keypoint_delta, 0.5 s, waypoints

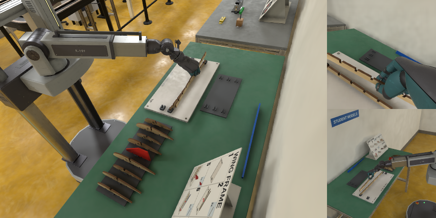R 88 721 912, 14 96 23, 89 -2 -46, 2, tips 15 39 122, 23 55 121, 6 56 122, -8 28 65, -17 31 57. Base. Camera 794, -9 74 67, 99 12 0

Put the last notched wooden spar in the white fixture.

R424507541502501499494501503t501513495i499496499m500494497r500500499l501500501 B500500500
